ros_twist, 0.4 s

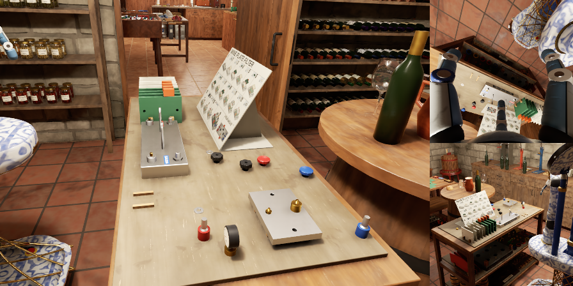R 263 -296 350, 0 0 -100, 0 100 0, 142, tips 0 -82 147, 71 41 147, -71 41 147. Base. Camera 594 -962 479, 22 87 -45, 97 -23 4

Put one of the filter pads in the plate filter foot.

twist: {linear: {x: 0.025, y: 0.055, z: -0.010}, angular: {x: 0.03, y: 0.03, z: -0.24}}
gripper: {position: 0.139}
thumb: {thumb_x: 0.000, thumb_y: 0.017, thumb_z: 0.000}
index: {index_x: -0.015, index_y: -0.007, index_z: 0.000}
middle: {middle_x: 0.015, middle_y: -0.007, middle_z: 0.000}
cmd_vel: {linear: {x: 0.001, y: 0.001}, angular: {z: -0.001}}
